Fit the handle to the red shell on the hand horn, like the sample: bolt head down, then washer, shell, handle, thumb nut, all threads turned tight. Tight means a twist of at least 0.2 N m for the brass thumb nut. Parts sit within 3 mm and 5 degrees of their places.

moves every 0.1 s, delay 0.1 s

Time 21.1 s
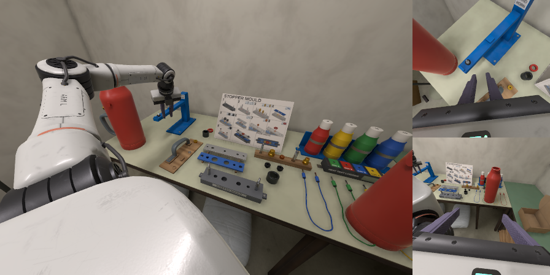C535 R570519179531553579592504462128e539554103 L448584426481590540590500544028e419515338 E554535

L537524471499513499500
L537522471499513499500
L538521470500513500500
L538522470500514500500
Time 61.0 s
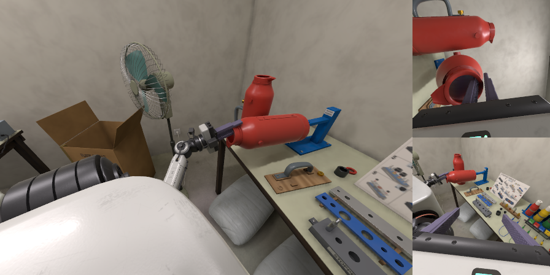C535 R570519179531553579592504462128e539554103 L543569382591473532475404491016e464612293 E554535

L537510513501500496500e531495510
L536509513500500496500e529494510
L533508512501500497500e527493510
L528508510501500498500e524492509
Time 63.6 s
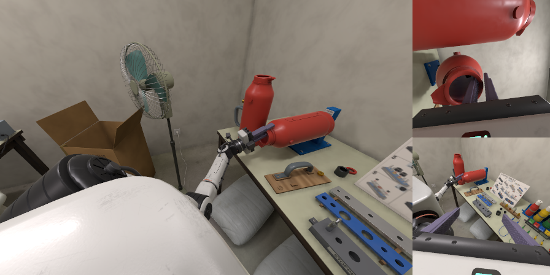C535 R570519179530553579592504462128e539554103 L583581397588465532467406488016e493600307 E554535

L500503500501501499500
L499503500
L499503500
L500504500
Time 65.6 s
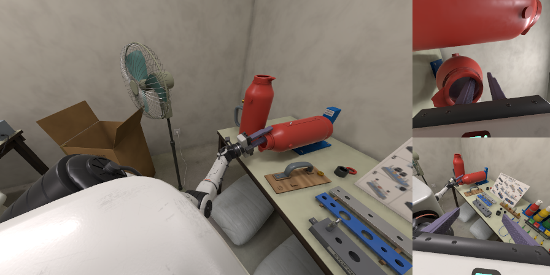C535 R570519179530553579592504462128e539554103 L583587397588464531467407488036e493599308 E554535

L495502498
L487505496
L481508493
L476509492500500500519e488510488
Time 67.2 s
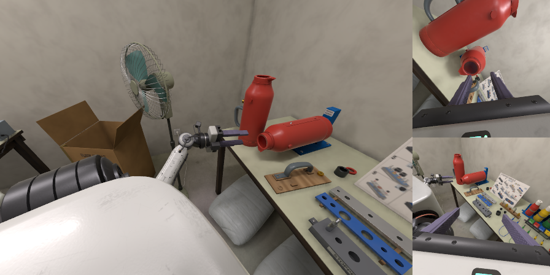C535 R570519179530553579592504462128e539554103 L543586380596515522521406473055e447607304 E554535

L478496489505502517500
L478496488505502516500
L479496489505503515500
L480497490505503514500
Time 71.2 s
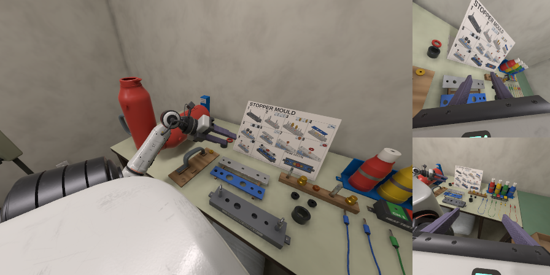C535 R570519179530553579592504462128e539554103 L527584372585549521553425461055e430596314 E554535

L490504501502501506500
L484506502504502509500
L478509503505503512500
L475511503505503514500
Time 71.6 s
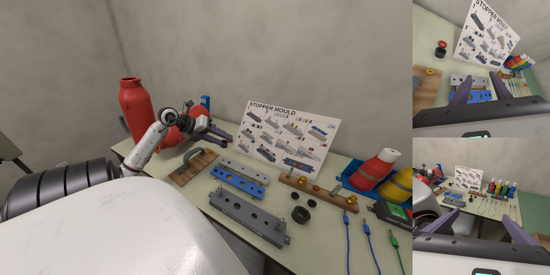C535 R570519179530553579592504462128e539554103 L522586373579557522560433456055e427593315 E554535

L473512504506503514500
L473514504507504515500
L473515504507503515500
L472515505507503515500
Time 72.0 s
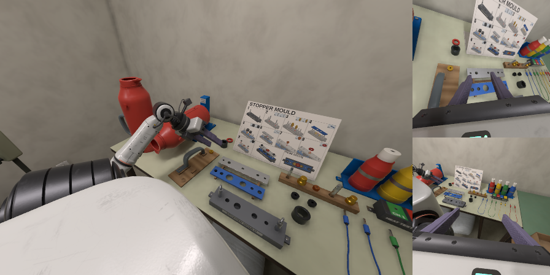C535 R570519179530553579592504462128e539554103 L508592375564572525571455446055e419587317 E554535

L471514505507503515500
L468510505507503515500
L463505505507504515500
L458500504508504515500
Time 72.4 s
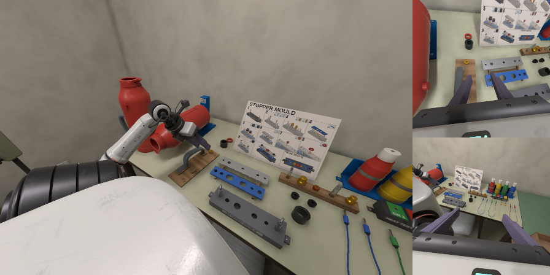C535 R570519179530553579592504462128e539554103 L494597377548582530576478438055e413582315 E554535

L456497504508503515500
L464501505506502512500
L476507507504502508500
L489512507502501505500
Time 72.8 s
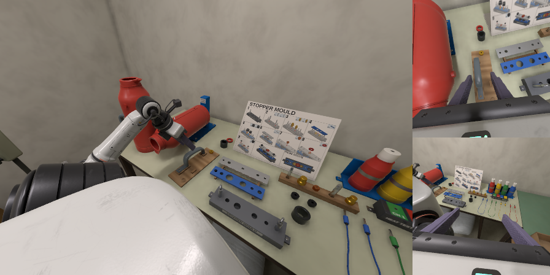C535 R570519179530553579592504462128e539554103 L478597379535586537575498434055e409580311 E554535

L498513506501500502500
L501509503
hold
hold
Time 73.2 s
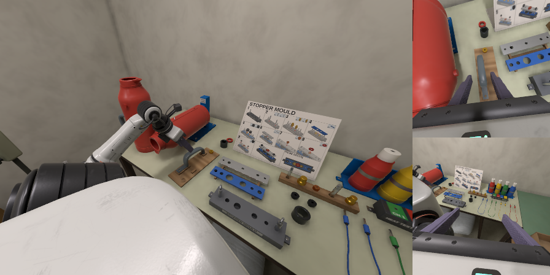C535 R570519179530553579592504462128e539554103 L478601381533586538575500434055e408581311 E554535

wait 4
L502507502
L504514504
L505517505500500501500
L505517505
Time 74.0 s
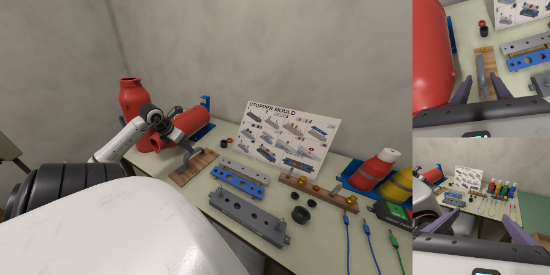C535 R570519179530553579592504462128e539554103 L479604382533586538575500434055e409581310 E554535

L505515505
L504513504
L503511504
L504510504
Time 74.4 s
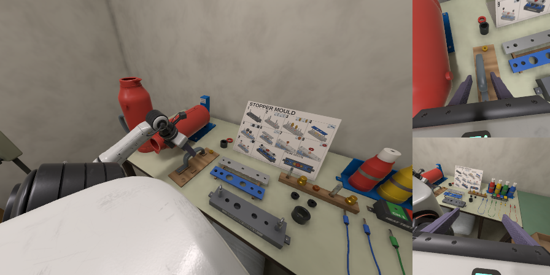C535 R570519179530553579592504462128e539554103 L481612384533587537575500434055e409582310 E554535

L504510504
L504509504
L502505503
L500502501
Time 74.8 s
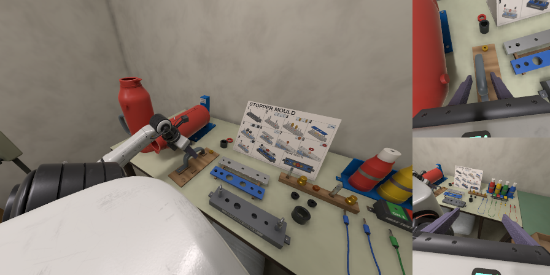C535 R570519179530553579592504462128e539554103 L482616386533587537575500434055e410583311 E554535

hold
L500500500500500500460
L500500500500500500460
L500500500500500500460
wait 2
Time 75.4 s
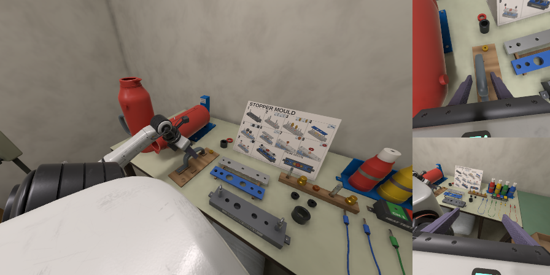C535 R570519179530553579592504462128e539554103 L482616386533587538575500434051e410583311 E554535

L500500500500500500460
hold
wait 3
L500491500
L500482501
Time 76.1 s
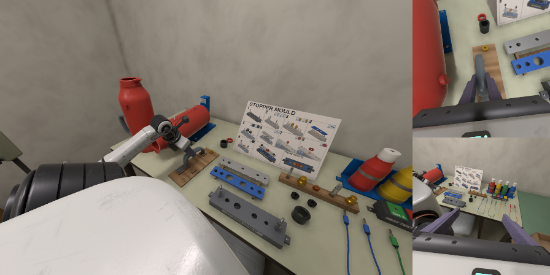C535 R570519179530553579592504462128e539554103 L482616386533587537575500434026e410582311 E554535

L501475504
L501471509500499500500
L502465516
L502461522500498500500
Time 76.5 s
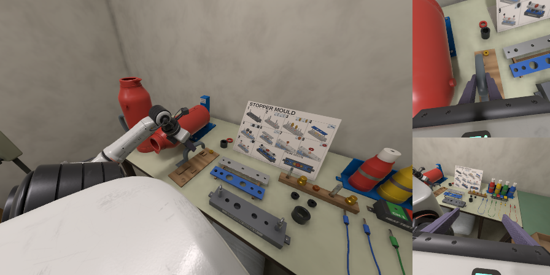C535 R570519179530553579592504462128e539554103 L483606388532587538575501434026e411579316 E554535

L502459526500498500500
L502459528500498500500
L501460529501498500500
L500461530501497500500
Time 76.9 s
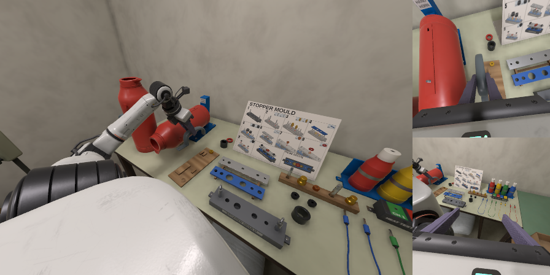C535 R570519179530553579592504462128e539554103 L484586400531587538577500436026e415563332 E554535

L497464533501497500500
L494466536500497500500
L490470539500497499500
L486474540501496499500
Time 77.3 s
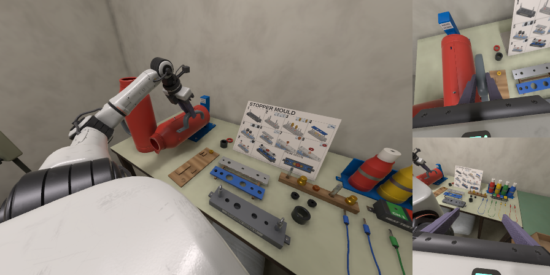C535 R570519179531553579592504462128e539554103 L482570416530587539580500440026e418543340 E554535

L482480541501497500500
L480484540501497500500
L482494534
L486504526501498500500
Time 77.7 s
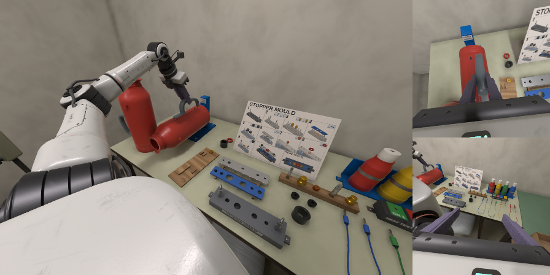C535 R570519179531553579592504462128e539554103 L475562431529587540582499443026e421528342 E554535

L492511516
L497514507
L499510502
hold
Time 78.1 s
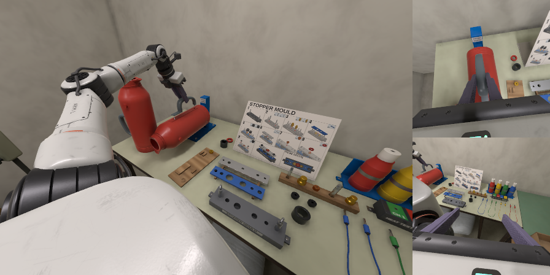C535 R570519179531553579592504462128e539554103 L471566439528587542584500445026e424524343 E554535

hold
hold
L500502500
L500504499500500501500
L500505499
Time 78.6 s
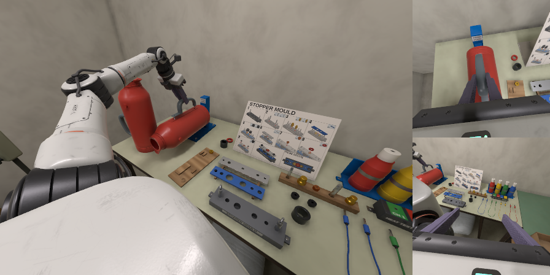C535 R570519179530553579592504462128e539554103 L471566439528586542583500445026e424524343 E554535

L500505500
L500506500
L500506500
L500506500
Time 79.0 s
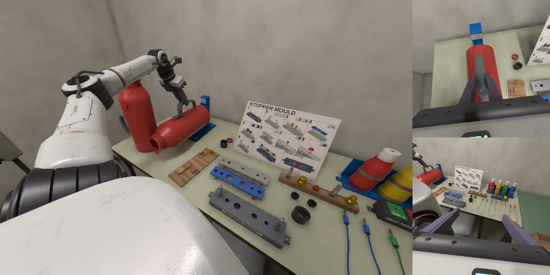C535 R570519179530553579592504462128e539554103 L471569439527587542583500445026e424526343 E554535

L500506500
L500504500
L500500500
hold
